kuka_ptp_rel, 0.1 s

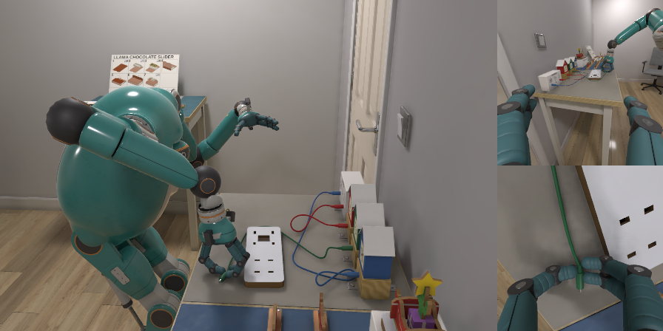R joints 77 129 -79 126 -85 49 -140, 343 -503 2, 18 -7 -98, 92 -33 20, 5, tips 0 -12 130, 12 10 131, -12 11 131. L joints 30 28 31 126 -71 84 -137, 403 185 147, 25 -97 -7, -96 -24 -13, 126, tips 0 75 145, 12 -74 147, -12 -74 147. Torso joints 399. Base. Camera 430 -1385 623, -3 93 -37, 100 3 -2

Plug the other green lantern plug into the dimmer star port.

R: GRIP(5.5)
R: SET_index({index_x 0.0, index_y -1.4, index_z 0.1})
